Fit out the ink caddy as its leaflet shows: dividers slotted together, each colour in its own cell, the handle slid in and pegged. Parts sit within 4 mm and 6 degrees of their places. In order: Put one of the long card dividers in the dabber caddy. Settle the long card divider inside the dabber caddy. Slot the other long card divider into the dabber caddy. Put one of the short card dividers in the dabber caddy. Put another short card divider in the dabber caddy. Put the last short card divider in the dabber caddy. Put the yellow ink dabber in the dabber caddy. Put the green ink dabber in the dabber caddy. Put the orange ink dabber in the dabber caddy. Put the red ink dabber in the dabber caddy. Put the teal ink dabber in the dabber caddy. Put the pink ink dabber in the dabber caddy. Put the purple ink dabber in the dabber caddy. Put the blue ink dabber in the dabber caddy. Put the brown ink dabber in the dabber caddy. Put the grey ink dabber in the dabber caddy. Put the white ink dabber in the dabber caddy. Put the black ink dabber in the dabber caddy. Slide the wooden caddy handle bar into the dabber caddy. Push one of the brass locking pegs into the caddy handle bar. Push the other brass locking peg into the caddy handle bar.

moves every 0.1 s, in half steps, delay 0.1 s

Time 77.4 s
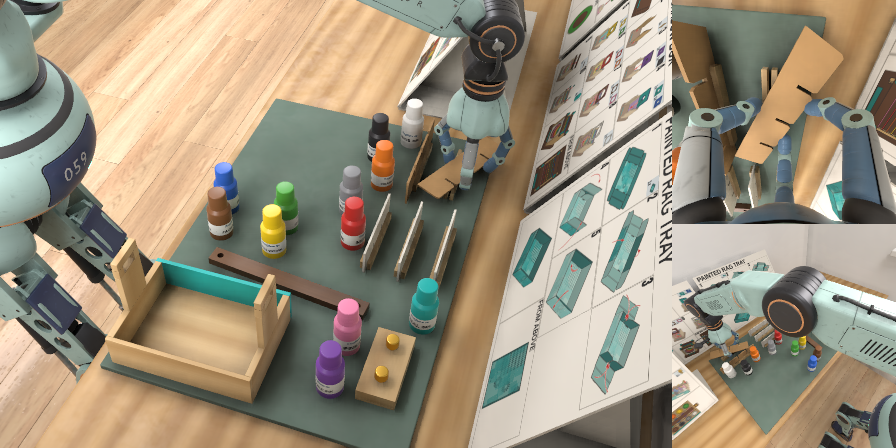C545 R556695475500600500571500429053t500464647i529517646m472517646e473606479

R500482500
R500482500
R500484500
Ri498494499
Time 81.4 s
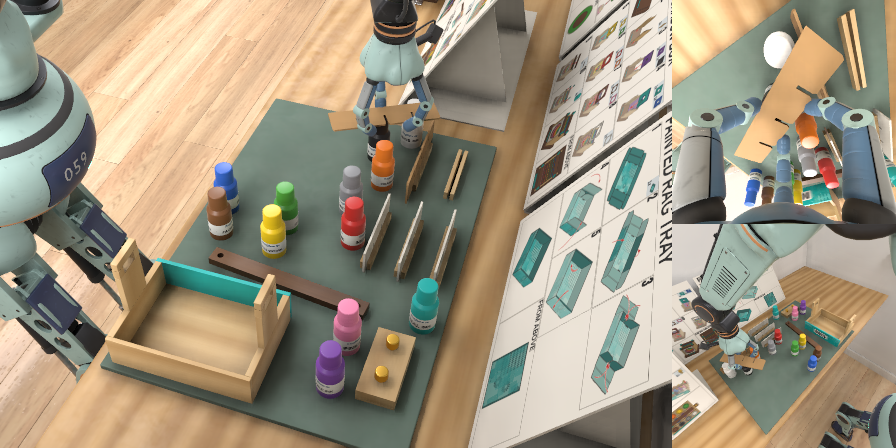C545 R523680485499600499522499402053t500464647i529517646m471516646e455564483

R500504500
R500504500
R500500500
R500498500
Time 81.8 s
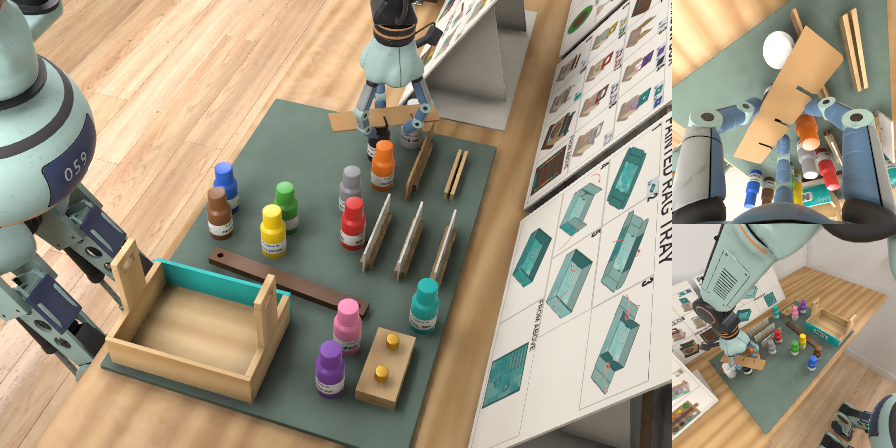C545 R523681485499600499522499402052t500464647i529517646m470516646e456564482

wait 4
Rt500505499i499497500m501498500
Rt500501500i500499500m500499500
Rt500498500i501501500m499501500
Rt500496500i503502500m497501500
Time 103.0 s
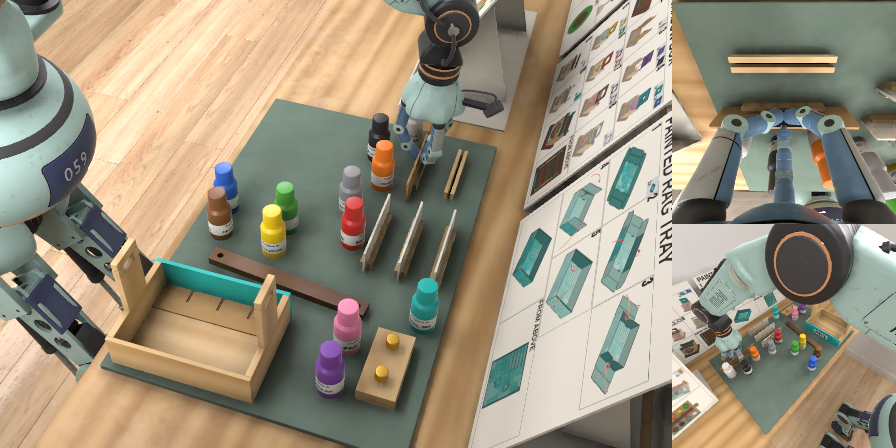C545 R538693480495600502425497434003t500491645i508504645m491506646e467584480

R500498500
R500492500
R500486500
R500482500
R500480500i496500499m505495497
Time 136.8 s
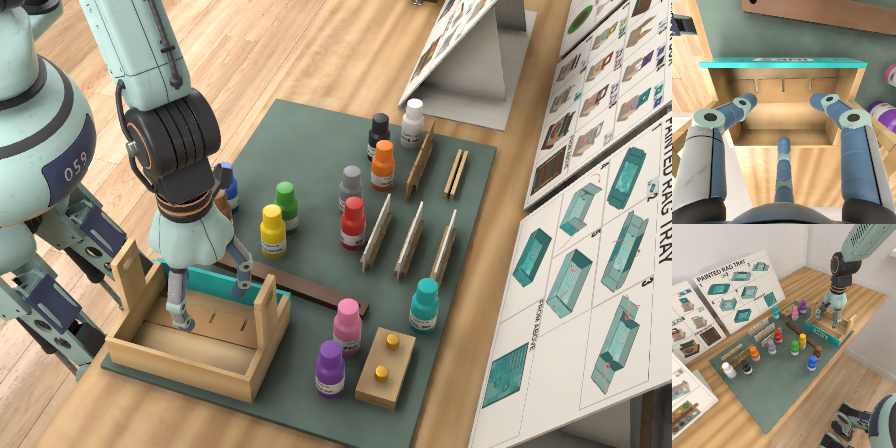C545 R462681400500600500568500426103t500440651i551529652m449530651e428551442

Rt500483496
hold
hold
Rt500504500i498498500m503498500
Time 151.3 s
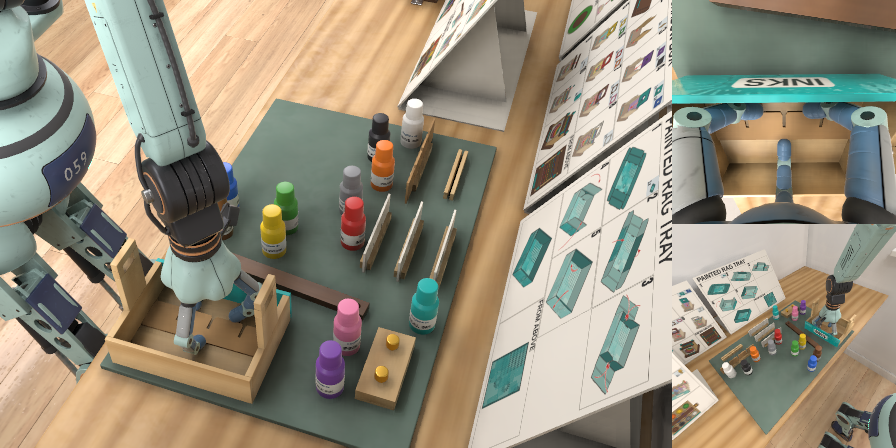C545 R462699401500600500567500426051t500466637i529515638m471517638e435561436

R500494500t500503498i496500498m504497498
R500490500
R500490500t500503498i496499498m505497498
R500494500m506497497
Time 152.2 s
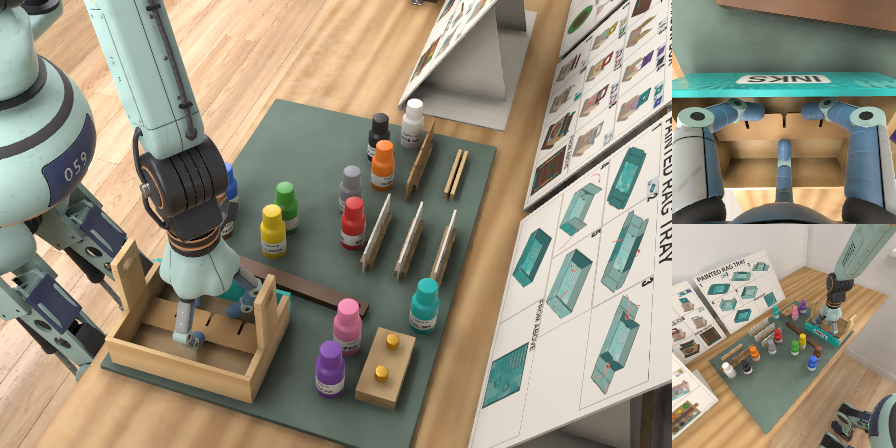C545 R462697401500600500567500426048t500468636i527514637m471518638e435560436

Rm506495497
hold
hold
R500498500500500503500
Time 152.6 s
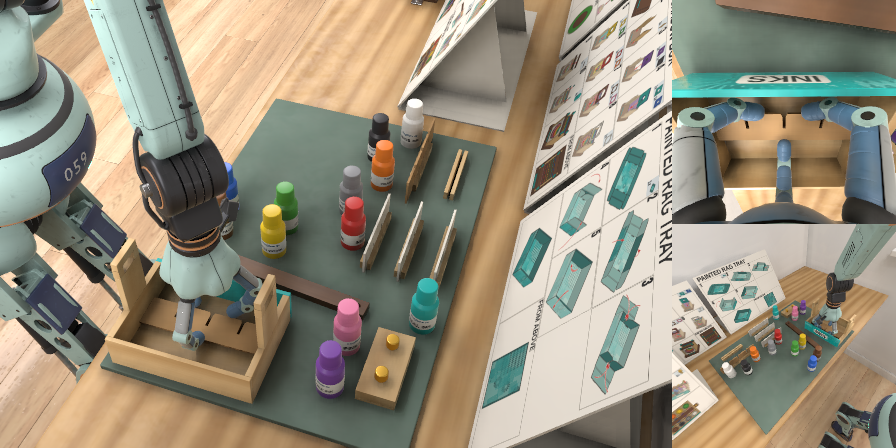C545 R462697401500600500567500426049t500468636i527514636m470517637e435560436

R500494500501500507500
R500490500504500510500
R500488497505500511500
R502486496504500513500
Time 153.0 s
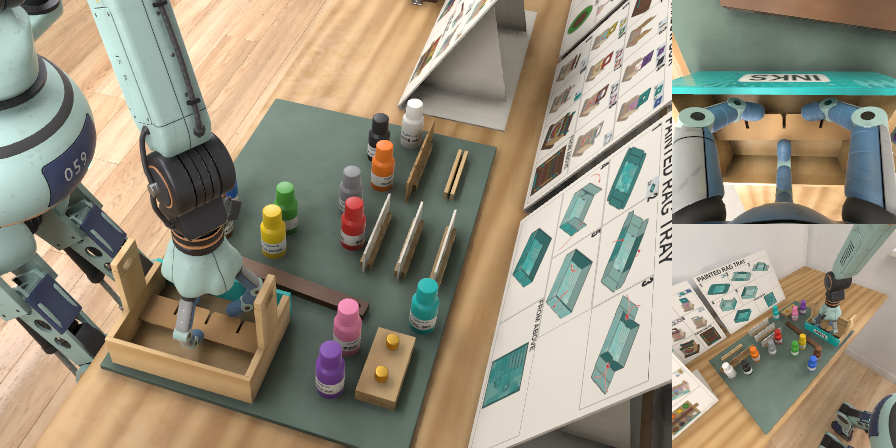C545 R462695401495600502567505426049t500468636i527514636m470517637e435560437

R502484496504500513500i498502500m507495497
R501480499505500514500
R501476499504500513500
R500470500502500511500
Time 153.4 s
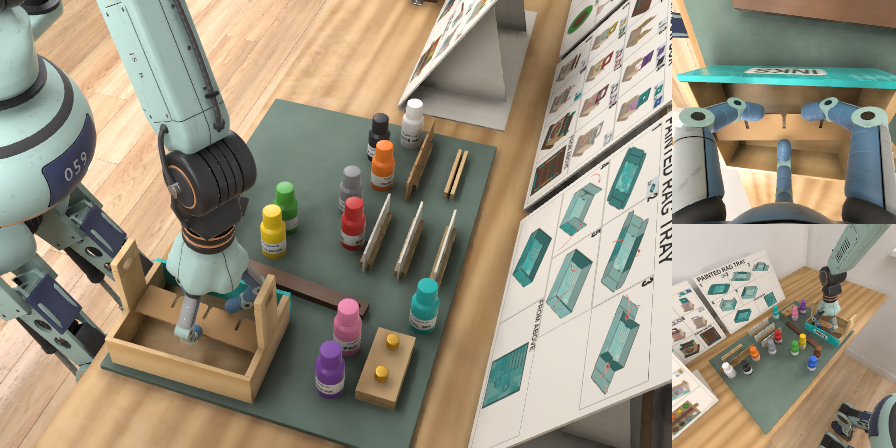C545 R462691401485599505566514426049t500468636i527514636m470518637e436560437

R501468501501500507500
R503466503
R503466506501500501500
R505472520
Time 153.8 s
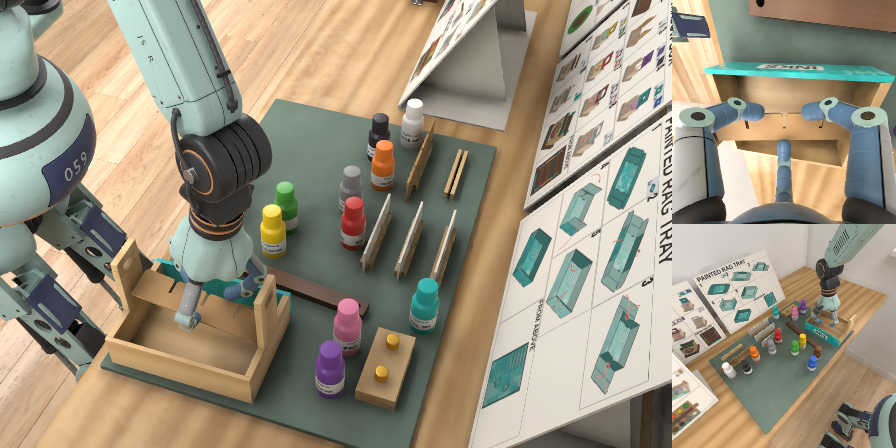C545 R462684401481598506565517426049t500468636i527514636m470518637e435557440

R510482534
R514488544
R514490544
R511494539
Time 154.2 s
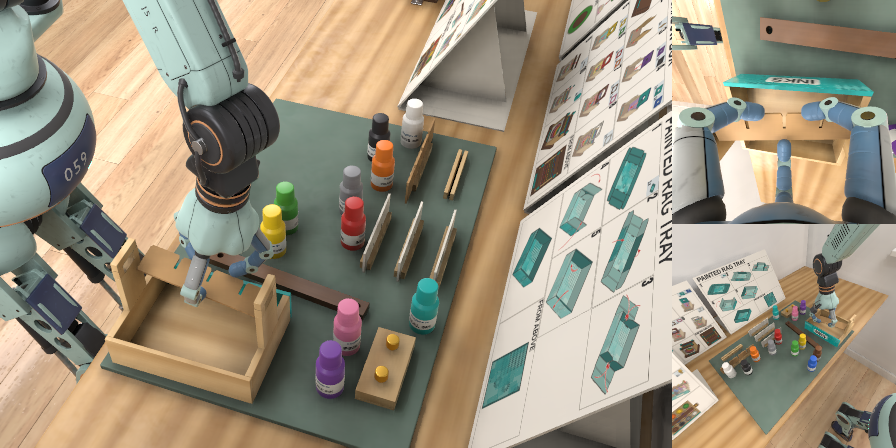C545 R464680409480598506565518426049t500468636i527514636m470518637e435554445

R510496531
R506498519t500502499i498503500m507495496
hold
hold
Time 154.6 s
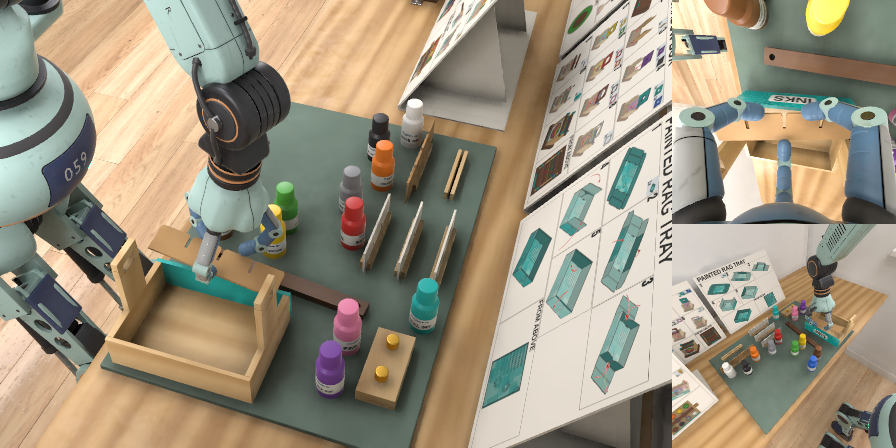C545 R466679414480598506565518426049t500468636i527514636m470518637e435553448

hold
hold
R500482500
R504462499499500499500
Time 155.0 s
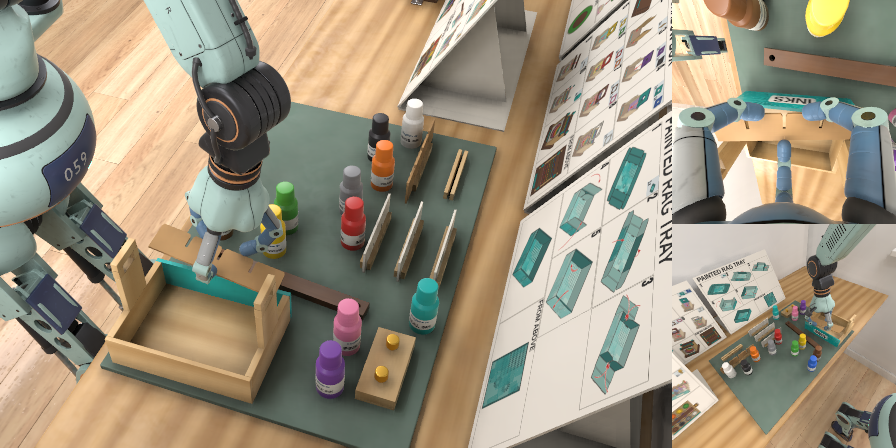C545 R466679414480598506565518426049t500468636i527515636m470518636e434552448

R520440492496504496500
R542430483493506493500
R567444475493506490500
R587468468495508491500
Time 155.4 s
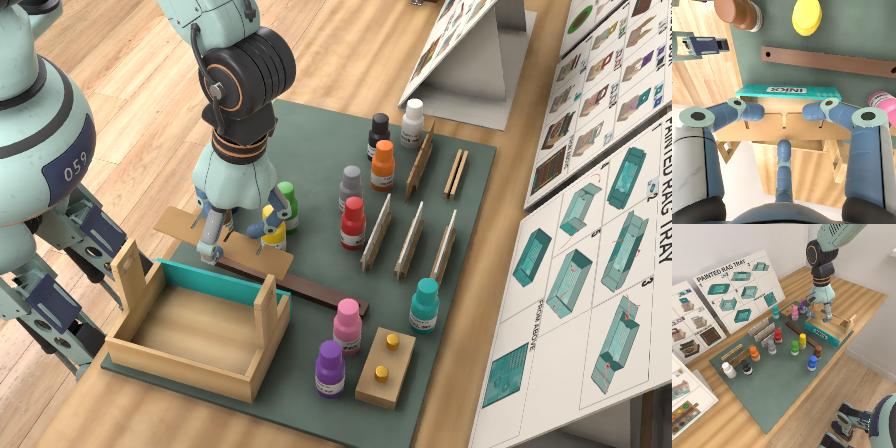C545 R473666412485599503564512424049t500468636i527515636m470518636e431548451

R599486462493508493500
R600498461492506491500
R597512464493506490500
R593526465493506490500
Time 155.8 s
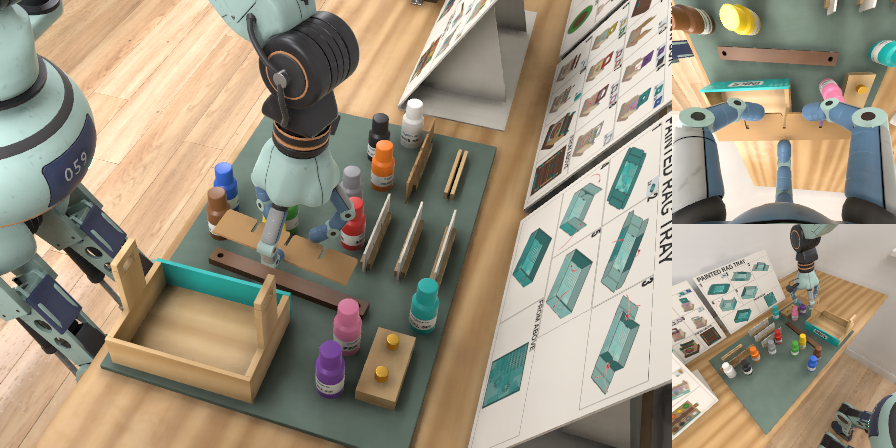C545 R494663403490600499560505420049t500468636i527515636m470518636e441558447

R575548471492506488500
R553562481492506488500
R527556488495506491500
R509540495
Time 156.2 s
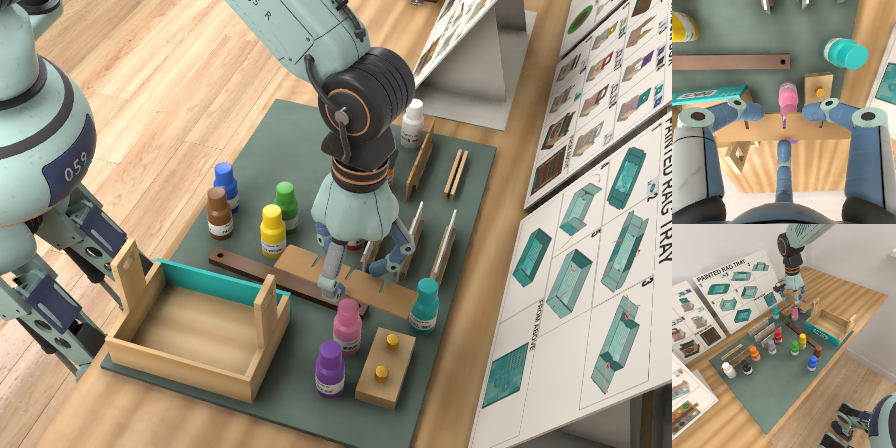C545 R509674398497600494556497417049t500468636i527515636m470518636e448569443

R500520500
R499508501
hold
hold
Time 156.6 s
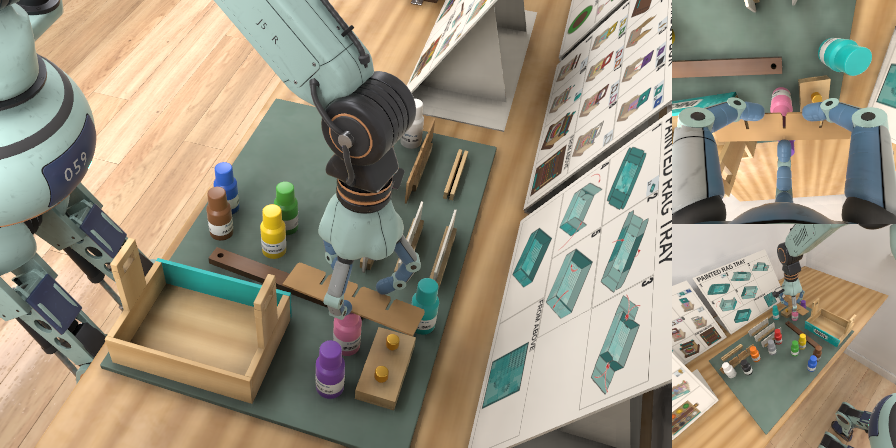C545 R509678398498600494555496417049t500468636i527516636m470518636e449570443

hold
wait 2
R500504500501500499500
R500506497503500497500
R499508499504500496500t500503497i497497497m504498498
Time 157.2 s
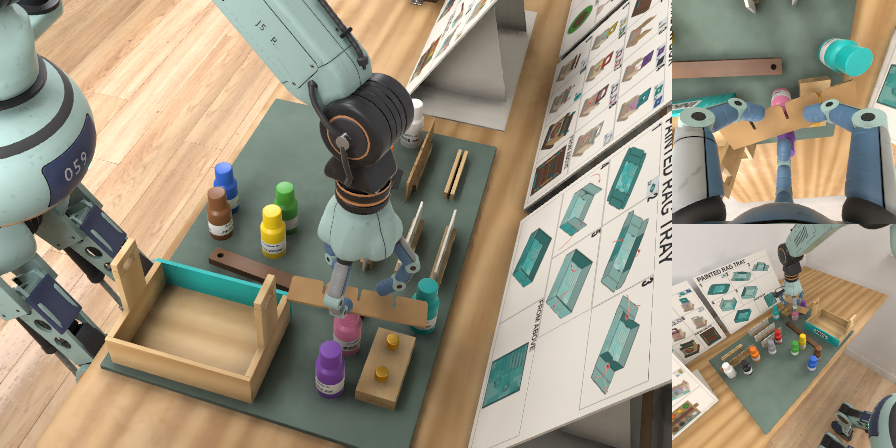C545 R509678397499600495555496417043t500469635i525517636m476514634e449570443

R500508500504500496500t500504496i496495495m502499497
Rt500501498i501498497m499501499
R500502500t500497501i499499498m500500499
Rt500501499i497498498m502499499
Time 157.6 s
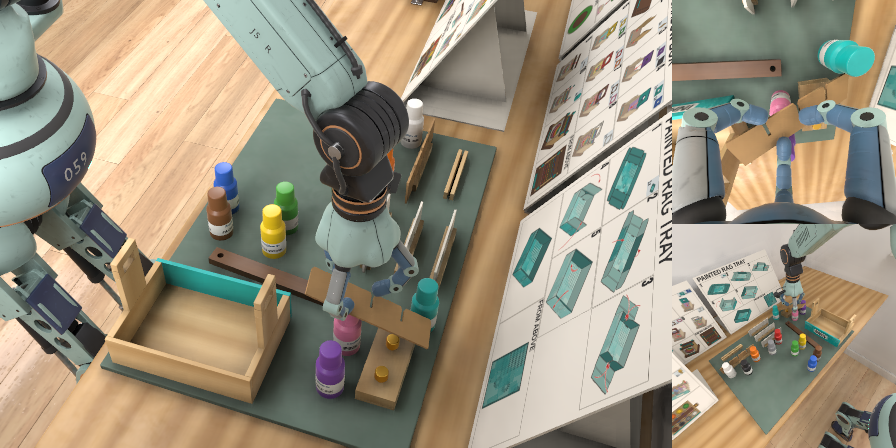C545 R509679397501600497555497417039t500471632i524514632m477513632e449571442

R500500500t500501500i501501500m498501501
Rt500501500m498501501
R500502500
hold
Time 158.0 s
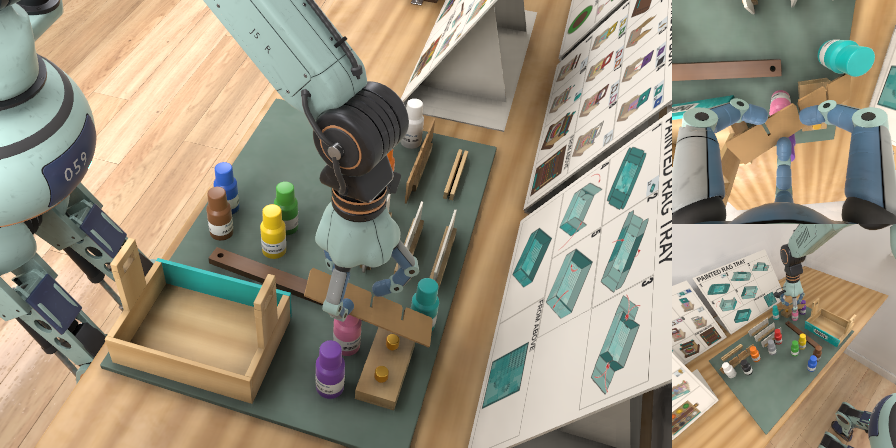C545 R509679397501600497555497417040t500472633i524514632m476514632e449571442

R500504500
R500500500
hold
hold
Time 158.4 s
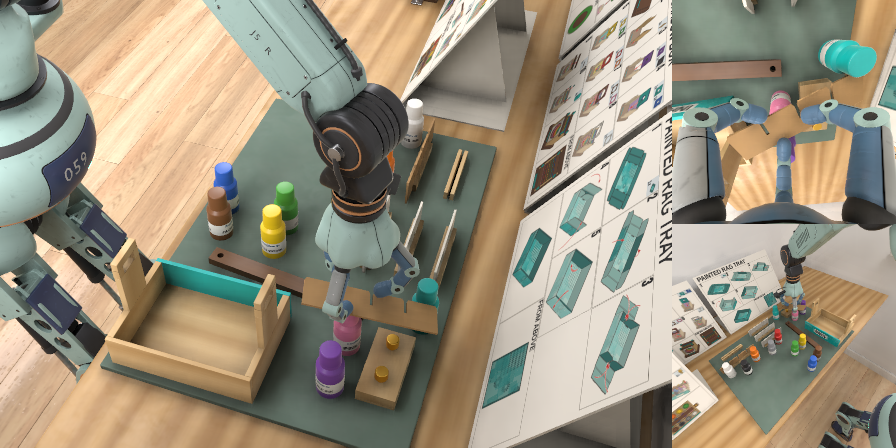C545 R509680397501600497555497417041t500471633i525514632m476514632e449571442

hold
hold
hold
Rt500496501i505503503m495503503
Rt500492508i513507514m486508514
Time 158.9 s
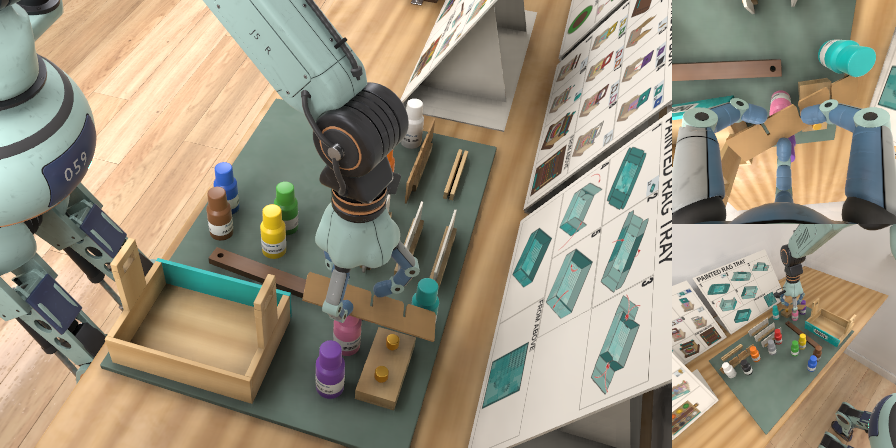C545 R509680397501600497555497417041t500471633i525514632m476514632e449571442

Rt500486514
hold
Rt500493506i503502503
Rt500496502
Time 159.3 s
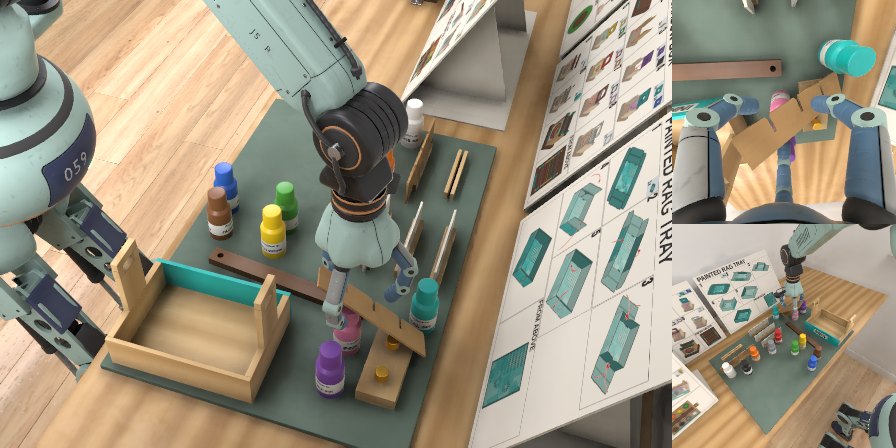C545 R509680397501600497555497417071t500458646i538522646m462522646e449571442

Rt500499499
hold
R500498500
R500488500
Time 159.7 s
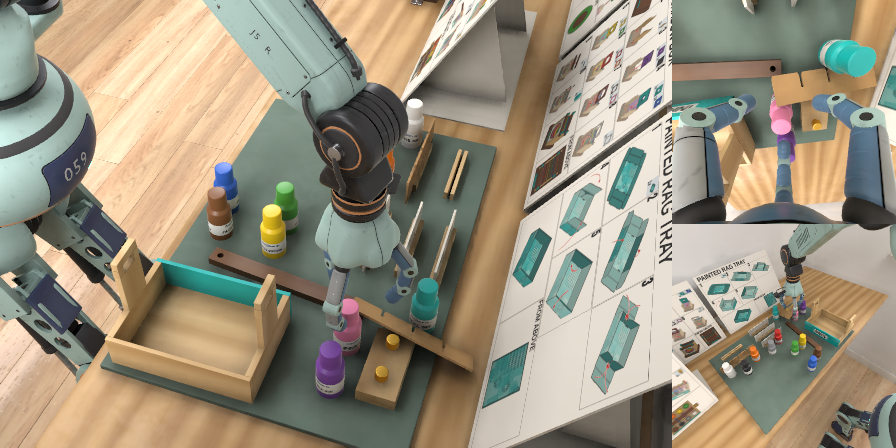C545 R509680397501600497555497417072t500456646i538522646m462522646e449571442

R500476500
R500464500
R500458500
R500460500
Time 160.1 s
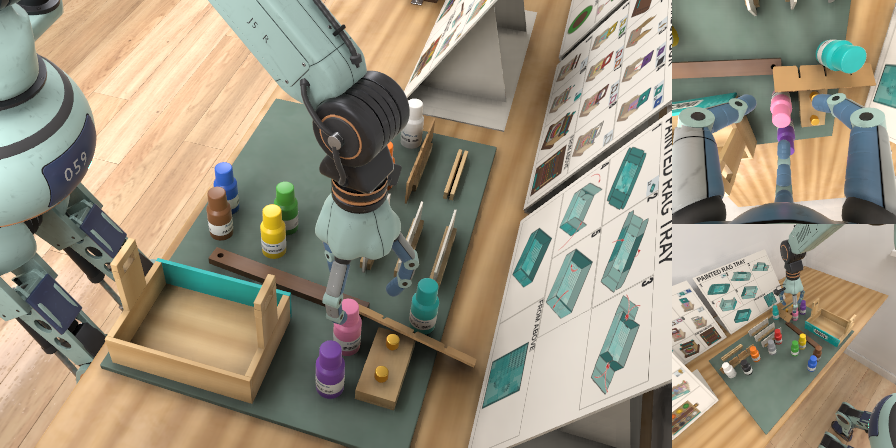C545 R509674397501600497555497417072t500456646i538522646m462522646e447567443

R500470500
R500484500
R500496500
hold
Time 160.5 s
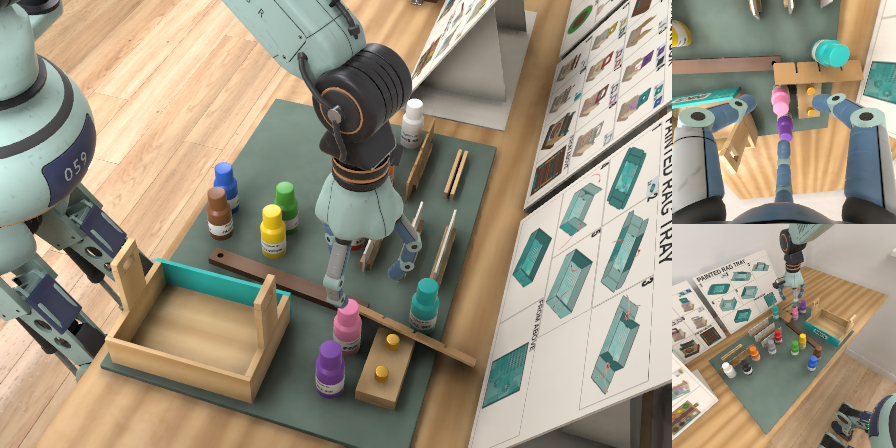C545 R509668397501600497555497417072t500456646i538522646m462522646e446565444

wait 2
Rt500494502i505503502m496503502
Rt500482504i515509503m485509503
Rt500470502i526515502m474515502
Rt500472500i527516499m472516499
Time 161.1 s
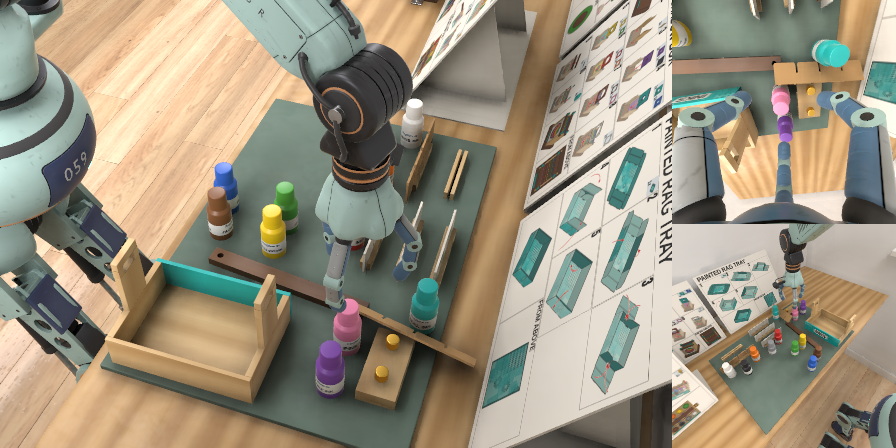C545 R509668397501600497555497417104t500440650i551530649m448530650e446565444

Rt500479497i520511497
Rt500489497
hold
Rm499500499
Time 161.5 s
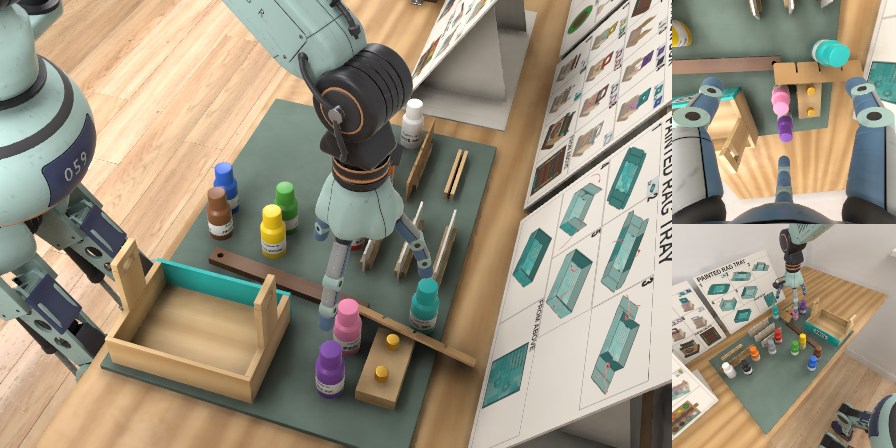C545 R509668397501600497555497417142t500419647i571541647m430541647e446565444

Rt500501500i499500500m500500499
Rt500514500i489494500m510494499
Rt500513500
Rt500511500i491495500m509495500
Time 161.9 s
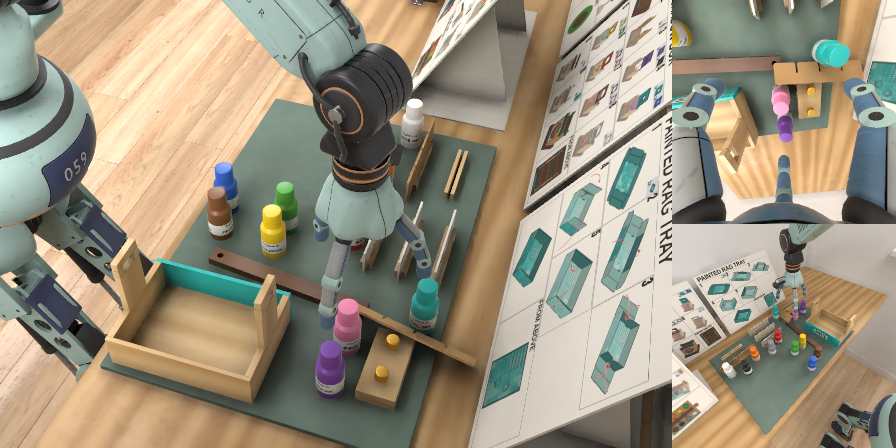C545 R509668397501600497555497417127t500429647i562536647m437536647e446565444

Rt500506500i491495500m509495500
Rt500505500i490494500m510494500
Rt500505500i491495500m510494500
Rt500505500i491495500m510494500
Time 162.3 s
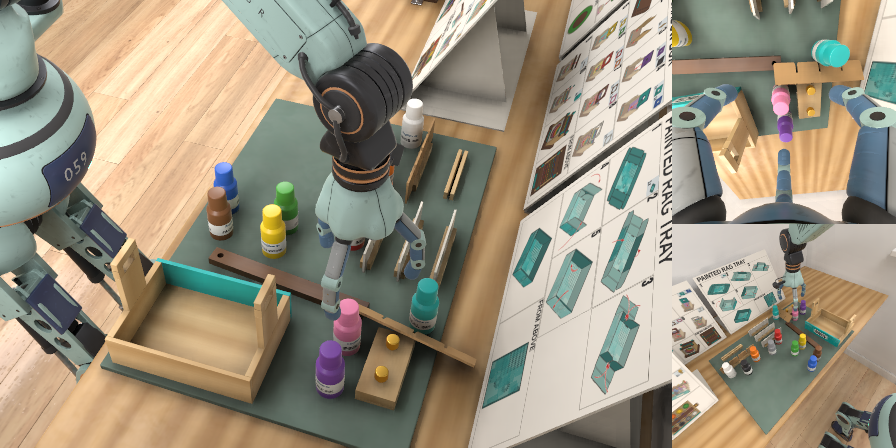C545 R509668397501600497555497417107t500436647i552530647m448530647e446565444

Rt500507500i491494500m510494500
Rt500508500i490494500m510494500
Rt500508500i490494500m510494500
Rt500508500i490494500m510494500
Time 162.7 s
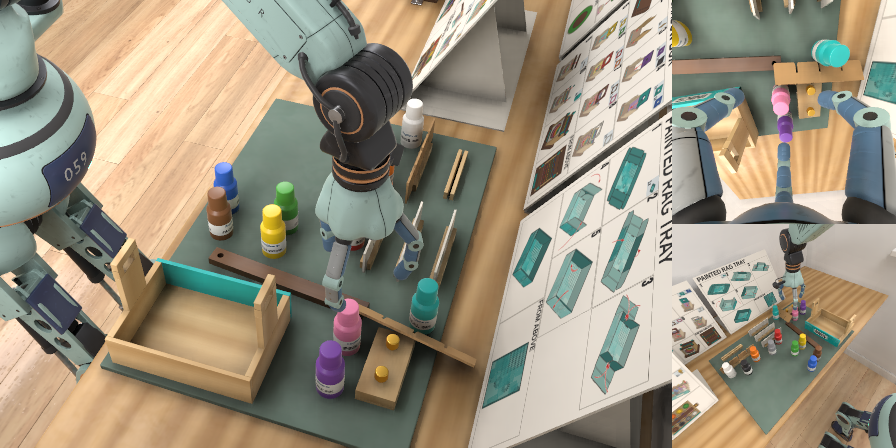C545 R509668397501600497555497417084t500445647i541524647m459523647e446565444

Rt500508500i489494500m510494500
Rt500508500i489494500m511494500
Rt500511500i489494500m511494500
Rt500512500i489494500m511494500
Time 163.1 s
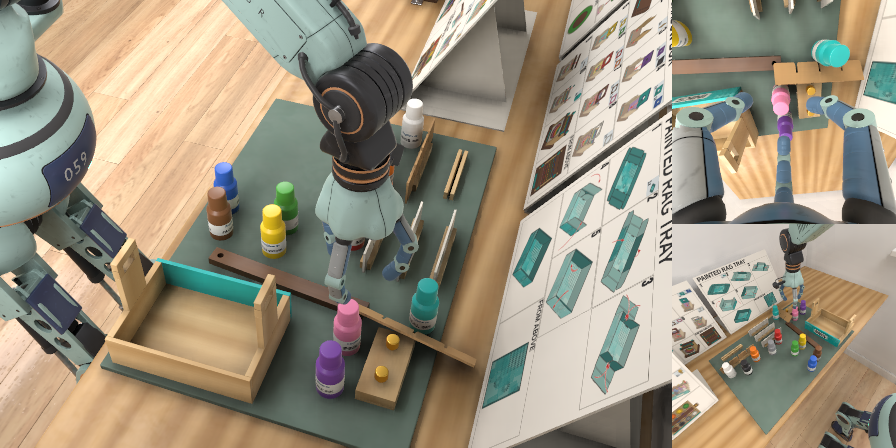C545 R509668397501600497555497417059t500455647i529517647m471517647e446565444

Rt500512500i489493500m511494500
Rt500513500i493496500m505497500
Rt500513500i494497500m505497500
Rt500513500m504498500
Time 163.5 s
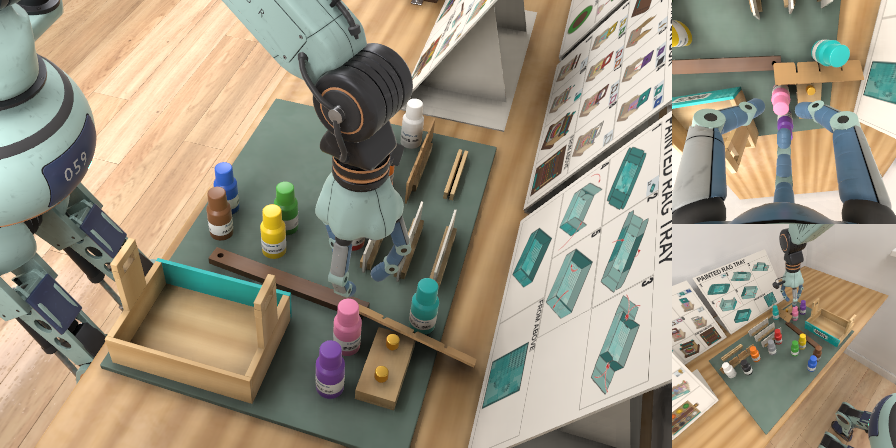C545 R509668397501600497555497417034t500471647i519511647m480512647e446565444

Rt500504498i493496497m507496497
Rt500513494i481489489m520488489
Rt500505498i494496497m506496497
Rt500513496i488493494m512493494
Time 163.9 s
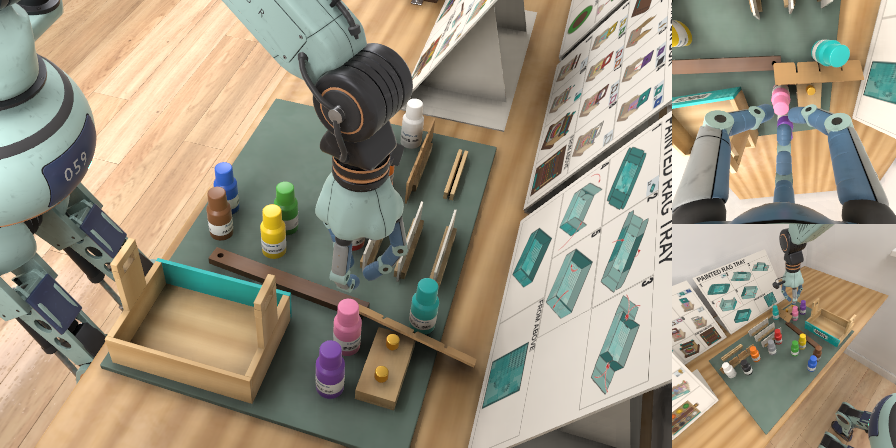C545 R509668397501600497555497417005t500483643i507504641m493503641e446565444

Rt500515494i486492491m514492491
Rt500497502i505503503m495503503
Rt500491505i511508506m489508506
hold
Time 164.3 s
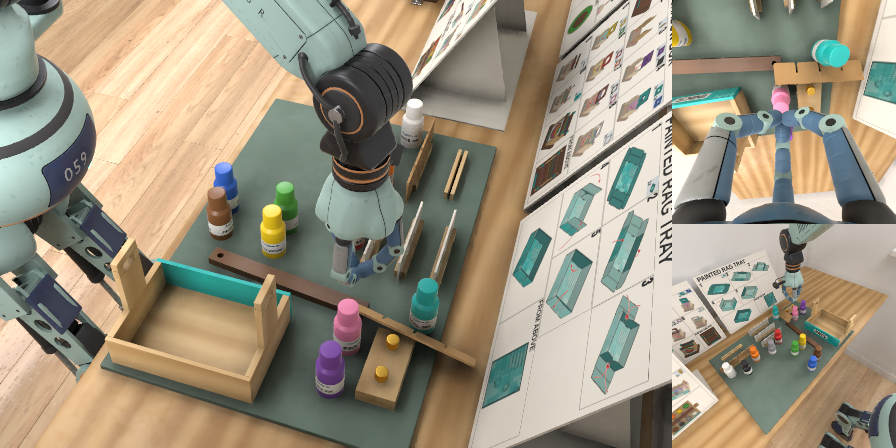C545 R509668397501600497555497417008t500485644i509505644m491504643e446565444

hold
R509494495503500497500i503502501
R519490488507502493500t500501500i499499500m501500500
R539494474516504485500i499499500m501500500
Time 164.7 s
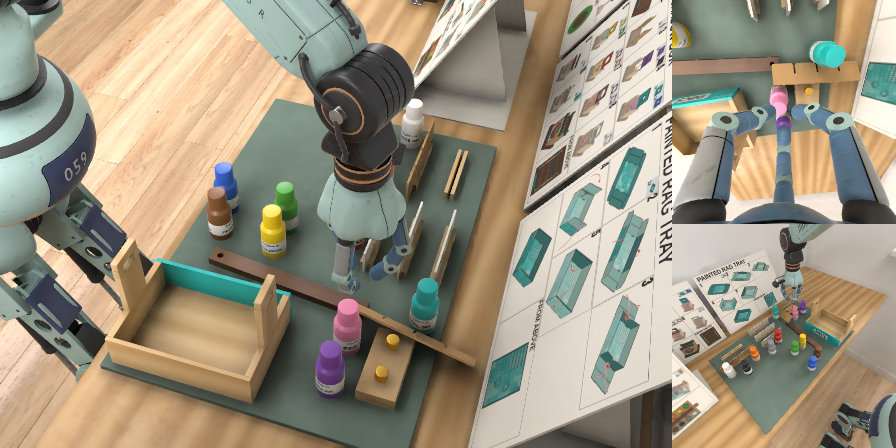C545 R511667396503600499555498416022t500481647i516509647m484509647e446567442

R556498464522506477500
R566502460525506474500t500501500
R566506460528506474500
R551524466529506473500
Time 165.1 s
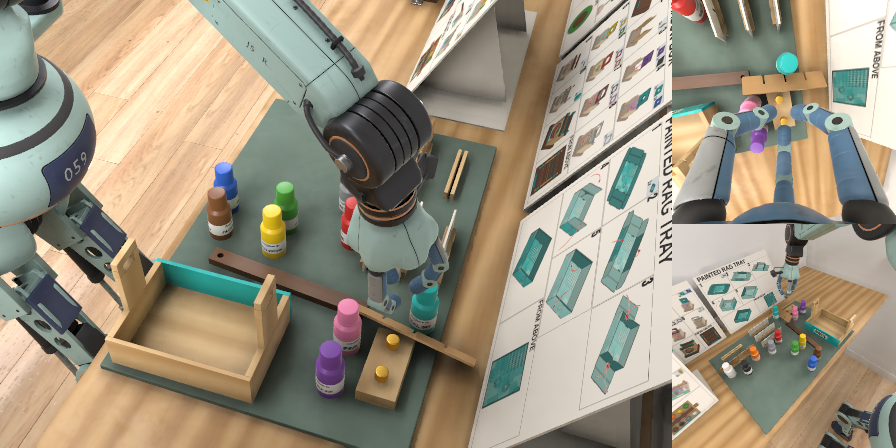C545 R525667389520597517551504414020t500482647i515509647m485509647e449581432

R535544476529506473500
R516564485528506474500
R504576493525506477500
R499566499516504485500
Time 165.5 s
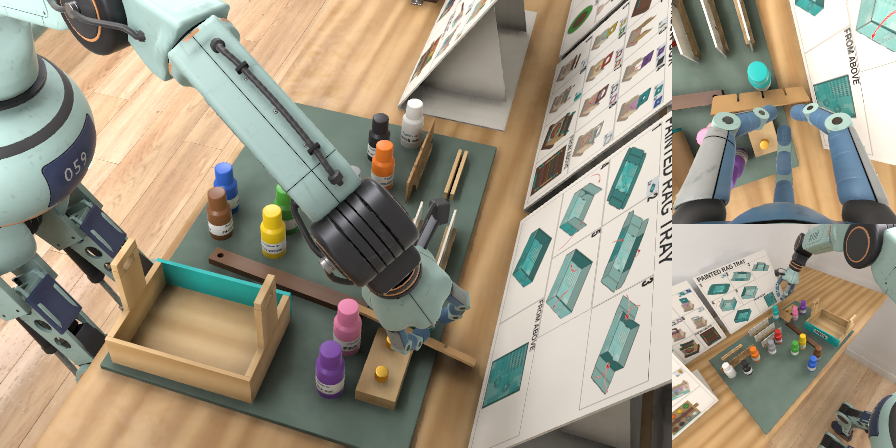C545 R530680386538586534549513414019t500482647i515509647m485509647e448597422

R499546499
R500524500
R500508500
hold
